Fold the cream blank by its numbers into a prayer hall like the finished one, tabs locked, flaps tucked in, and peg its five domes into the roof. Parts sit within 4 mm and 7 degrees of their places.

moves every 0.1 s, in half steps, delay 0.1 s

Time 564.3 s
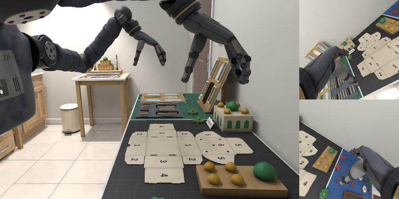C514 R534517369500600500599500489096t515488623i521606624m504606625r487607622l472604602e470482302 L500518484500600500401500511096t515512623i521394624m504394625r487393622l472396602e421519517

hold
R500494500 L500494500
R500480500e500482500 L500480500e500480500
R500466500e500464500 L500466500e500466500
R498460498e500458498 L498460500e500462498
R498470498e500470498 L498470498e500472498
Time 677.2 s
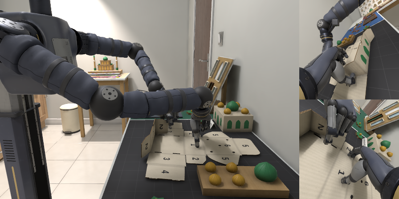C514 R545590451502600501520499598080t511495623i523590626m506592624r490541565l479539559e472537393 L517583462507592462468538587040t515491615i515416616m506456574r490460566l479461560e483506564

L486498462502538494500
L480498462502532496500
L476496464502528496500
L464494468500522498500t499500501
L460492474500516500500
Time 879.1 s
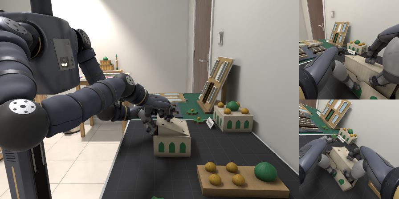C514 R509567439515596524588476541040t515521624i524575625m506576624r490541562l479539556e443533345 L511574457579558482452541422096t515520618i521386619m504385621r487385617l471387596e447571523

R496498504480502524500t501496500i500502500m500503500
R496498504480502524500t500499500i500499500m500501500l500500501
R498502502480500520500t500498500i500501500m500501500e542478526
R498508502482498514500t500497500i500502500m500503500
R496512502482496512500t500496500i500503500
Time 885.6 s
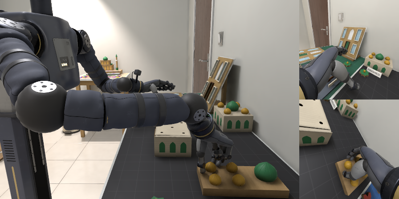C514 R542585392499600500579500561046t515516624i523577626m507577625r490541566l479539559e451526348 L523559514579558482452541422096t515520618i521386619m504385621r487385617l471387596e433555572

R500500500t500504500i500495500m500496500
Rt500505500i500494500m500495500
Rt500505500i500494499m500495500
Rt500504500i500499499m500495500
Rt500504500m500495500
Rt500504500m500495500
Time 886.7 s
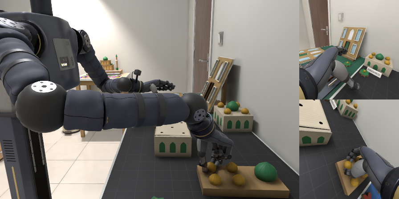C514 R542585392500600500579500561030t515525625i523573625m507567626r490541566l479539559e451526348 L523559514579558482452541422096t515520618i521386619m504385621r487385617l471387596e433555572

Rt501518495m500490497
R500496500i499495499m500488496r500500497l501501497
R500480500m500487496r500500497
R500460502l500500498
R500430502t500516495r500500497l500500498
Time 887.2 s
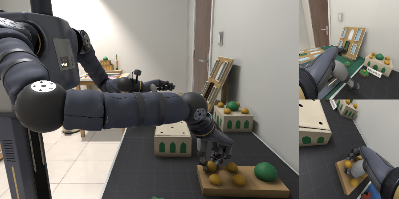C514 R542583392500600500579500561023t516529624i523567624m506568625r490540561l479540555e451526348 L523559514579558482452541422096t515520618i521386619m504385621r487385617l471387596e433555572

R498406506
R496398524t499516495r500501497l500501498e510456490
R492410548500498500500
R486440578
R482470598m500487495r499501499l500501499
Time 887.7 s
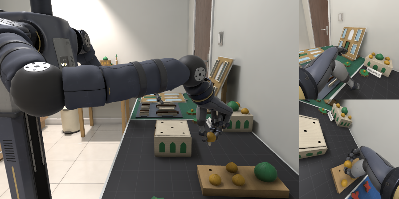C514 R541561397500600500579500562023t516529624i523567624m506567626r491541557l479541552e453517345 L522559514579558482452541422096t515520618i521386619m504385621r487385617l471387596e433555572

R482490606
R482496606
R480500608r500501499e536502538
R480500608
R480500608
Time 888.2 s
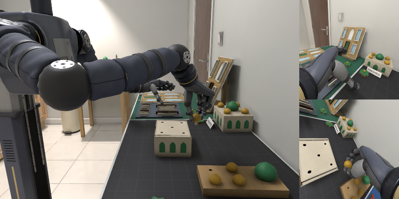C514 R536557424500600500578500562023t516529624i523567624m507567626r490542556l478542551e461517353 L523559514579558482452541422096t515520618i521386619m504385621r487385617l471387596e433555572

R480504606
R482516600t498515496
R484528588
R490538558
R494540526
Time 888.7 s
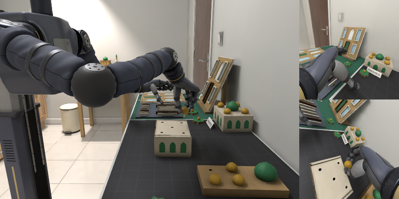C514 R531560451500600500578500562023t515528624i523566624m507567626r490543556l478542551e471521368 L523559514579558482452541422096t515520618i521386619m504385621r487385617l471387596e433555572

R498528506
hold
R500500500
hold
hold
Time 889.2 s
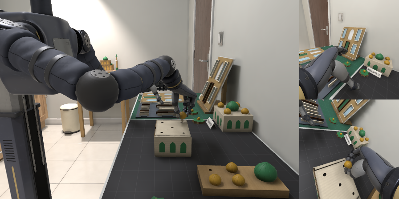C514 R531566455500600500578500562023t514528624i523566624m507567626r490543556l478542551e471524371 L523559513579558482452541422096t515520618i521386619m504385621r487385617l471387596e433555572

R498500498
R498502498
R498506498
R498510500
R498512500t501516496i500497500
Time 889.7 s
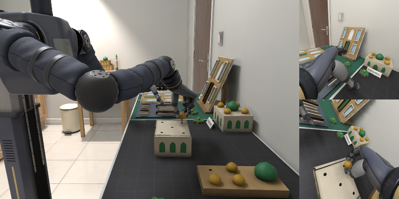C514 R530566455500600500578500562023t514528624i523566624m507567626r490543556l478542551e471524371 L523559514579558482452541422096t515520618i521386619m504385621r487385617l471387596e433555572

R500512500
R500512500
R500512500
R500510500
R500508500
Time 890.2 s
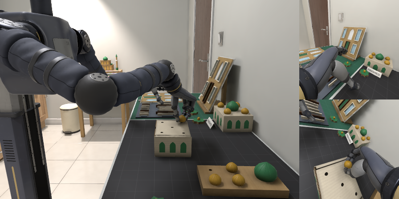C514 R530569455500600500578500562023t515528624i523566624m507567626r490543556l478542551e470526371 L523559514579558482452541422096t515520618i521386619m504385621r487385617l471387596e433555572

hold
hold
hold
Rt500510497i500498499m499491496
Rt500502500i500499500m500498500
Rt500499500i500501500m500501500
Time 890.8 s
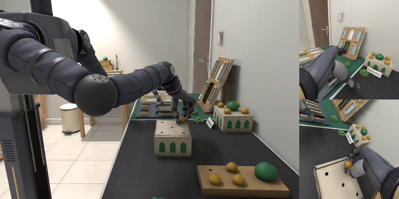C514 R530571455500600500578500562023t515528624i523566624m506567626r490543556l478542551e470526371 L523559514579558482452541422096t515520618i521386619m504385621r487385617l471387596e433555572

Rt500498500i500503500m501503500
Rt500497499i500504500m500504499
Rt500494500i500506501m500505500r500500501l500500501
Rt500491500i500508501m500507500r500500503
Rr500499503l501498505
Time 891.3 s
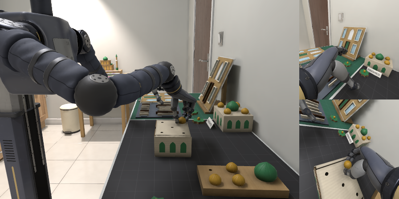C514 R530571455500600500578500562033t515524624i523571625m507572625r490543556l478542551e470526371 L523559514579558482452541422096t515520618i521386619m504385621r487385617l471387596e433555572

Rr500498507l500499503
Rl501497504
R500494500r500500503l501498503
R500476500r500500502l501499503
R502456492r500500502e506472490
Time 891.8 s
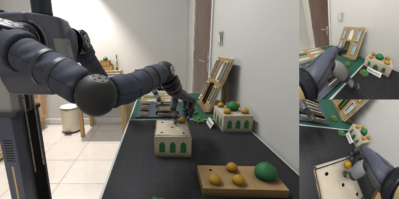C514 R530570455500600500578500562045t515517624i523577625m507577625r490541564l479538557e470526371 L523559514579558482452541422096t515520618i521386619m504385621r487385617l471387596e433555572

R504438468
R506436442l500500501
R510458414
R514484398
R515500390
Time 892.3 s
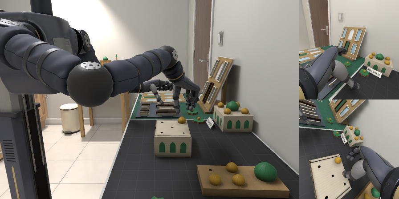C514 R532557444500600500578500562045t515516624i523577625m507577625r490541566l479538559e468519363 L522559514579558482452541422096t515520618i521386619m504385621r487385617l471387596e433555572

R516504392
R514508392
R514514394e460492456
R514520394e464492462
R514524394
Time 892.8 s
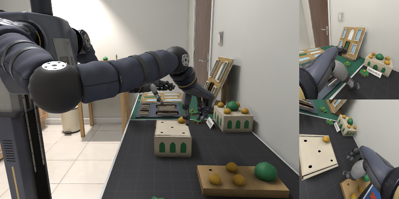C514 R536559415500600500578500562045t515516624i523577625m507577625r490541566l479538559e457517349 L522559514579558482452541422096t515520618i521386619m504385621r487385617l471387596e433555572

R514528394
R514530396
R514534400
R512542410
R508558436
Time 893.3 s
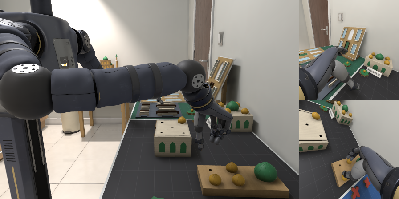C514 R540566387500600500578500562045t515516624i523577625m507577625r490541566l479538559e449518342 L523559514579558482452541422096t515520618i521386619m504385621r487385617l471387596e433555572

R506560464
R502538486
hold
hold
hold
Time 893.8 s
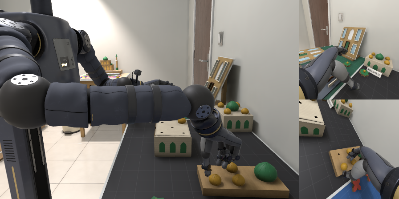C514 R541577377500600500578500562045t515516624i523577625m507577625r490541566l479538559e447522343 L523559514579558482452541422096t515520618i521386619m504385621r487385617l471387596e433555572

hold
R500522500
R500542498e502510506
R500542500
R500526500
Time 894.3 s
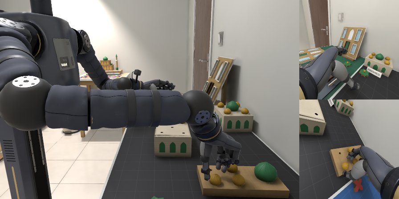C514 R541581377500600500578500562045t515516624i523577625m507577625r490541566l479538559e448523344 L523559514579558482452541422096t515520618i521386619m504385621r487385617l471387596e433555572

R498514502
hold
R500500500
Rt500504500i500496500m499496500
Rt500505500i500495500m499495500
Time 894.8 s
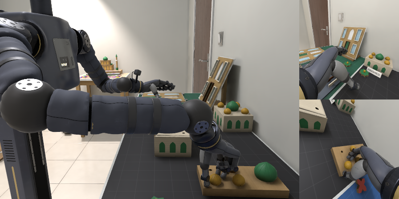C514 R541585377500600500578500562045t515516624i523577625m507577625r490541566l479538559e448525344 L522559514579558482452541422096t515520618i521386619m504385621r487385617l471387596e433555572

Rt500505500i500495500m500495500
Rt500504500i500495500m500495500
Rt500504500i500495500m500495500
Rt500504500i500495500m500495500
Rt500504500i500495500m500495500
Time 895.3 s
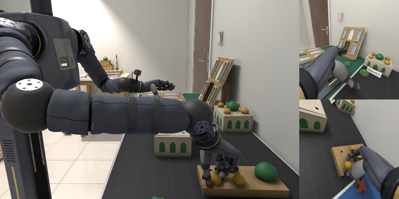C514 R541585377500600500578500562030t515523624i523568625m506569625r490541566l479538559e448525344 L523559514579558482452541422096t515520618i521386619m504385621r487385617l471387596e433555572

Rt500504500i500495500m500495500
Rt500499500i500495500m500500499
Rt500504499i500499499m500498499
Rt501512497i499496498m500495498r500500498l500501499
Rt501517496i499495498m500493498r500500497l501500497
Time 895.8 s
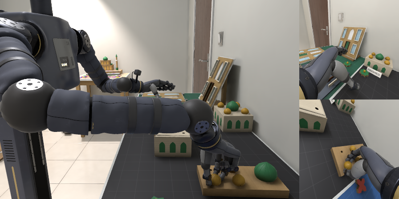C514 R541585377500600500578500562026t515524624i524564625m506566625r490541566l479539559e448525344 L523559514579558482452541422096t515520618i521386619m504385621r487385617l471387596e433555572

R500496500t501515497i499494499m500493498l501500497
R500480500r500500497l501501497
R500460500i499493498m500492497r500500497l501500497
R500428502l500500498
R498404506t501514496r500500497l500500498
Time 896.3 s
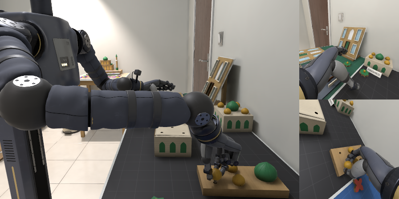C514 R541579377500600500578500562023t515526624i523564625m506566625r490540561l480539555e448523343 L523559514579558482452541422096t515520618i521386619m504385621r487385617l471387596e433555572

R494396524
R488412550
R482442578r500501498l500501499e512476500
R478470596t501516496i499493498e514486506
R474490606l500501499
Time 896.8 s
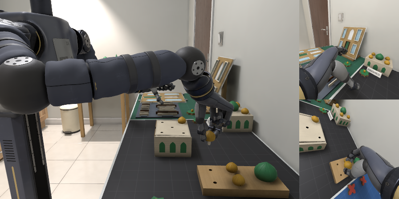C514 R538558390500600500579500562023t515526624i523564625m507566625r490541558l479540552e448515341 L523559514579558482452541422096t515520618i521386619m504385621r487385617l471387596e433555572

R474498608t501518495i499492498m499491497r499501499l500501499
R474502608r499501499
R474504608l500501499
R476514602t502519495r500501499
R478526588
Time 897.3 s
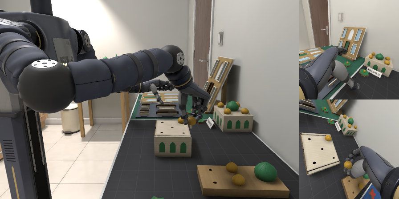C514 R531558418500600500578500562023t515526624i523564625m506566625r490542557l478542551e455517347 L523559514579558482452541422096t515520618i521386619m504385621r487385617l471387596e433555572

R486538558
R492542528e506516512
R498528508t501519494i499491497m500490496
hold
R500500500
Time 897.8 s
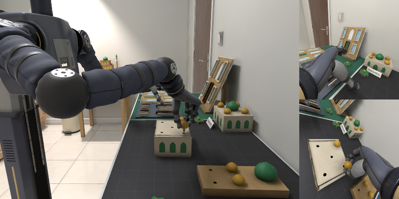C514 R529566429500600500578500562023t515527624i524564625m506566625r490543556l478542551e459521352 L523559513579558482452541422096t515520618i521386619m504385621r487385617l471387596e433555572

hold
hold
R500500498
R498502498
R498506498
R500510500
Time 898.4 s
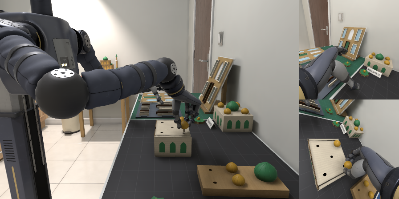C514 R529566429500600500578500562022t515527624i524563625m506566625r490543556l478542551e459521352 L523559514579558482452541422096t515520618i521386619m504385621r487385617l471387596e433555572

R500512500
R500512500
R500510500
R500510500
R498512500
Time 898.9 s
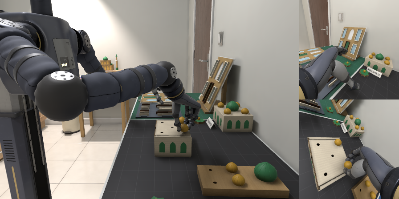C514 R529569429500600500578500562022t515527624i524563625m506566625r490543556l478542551e458523352 L523559514579558482452541422096t515520618i521386619m504385621r487385617l471387596e433555572

R498510500
hold
hold
Rt501518494m500491497
Rt500509498i499496499m500496499
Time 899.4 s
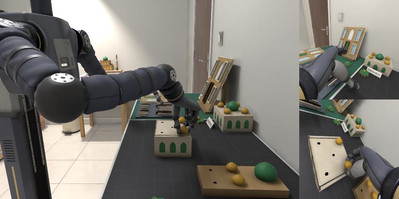C514 R528571429500600500578500562023t515527624i524563625m506566625r490543556l478542551e458523352 L523559514579558482452541422096t515520618i521386619m504385621r487385617l471387596e433555572

Rt500499500i500501500m499500500
Rt500499500i500502500m500502500
Rt500498500i500503500m500503500
Rt500497500i500504500m500504500
Rt500492500i500509500m500508500r500499502l500499502
